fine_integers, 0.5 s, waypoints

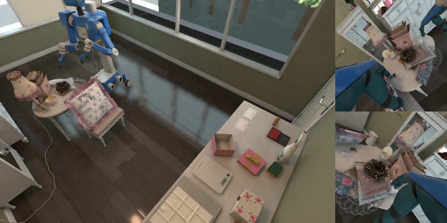R 497 -57 783, 0 0 -100, 100 4 0, 93, tips 15 -7 124, 21 101 125, 4 101 125. L 425 267 883, 0 0 -100, -97 23 0, 39, tips 15 -9 124, 16 -82 125, 6 -44 74. Base. Camera 1566 1881 2028, -59 -30 -75, -45 89 0
49732,-5650,78327,21725,22599,-5,9264,1525,-669,12411,2116,10059,12527,426,10130,12528,42471,26691,88292,19488,-24599,-35,3855,1529,-945,12442,1570,-8225,12526,610,-4374,7448,0,0,0

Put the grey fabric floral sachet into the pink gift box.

50098,7571,72954,20812,23547,30,9247,1515,-606,12450,2123,10060,12526,406,10038,12530,48177,30802,101107,11705,-29136,33,2252,1524,-2118,12449,1472,-7187,12537,578,-4341,7473,-1,-1,0
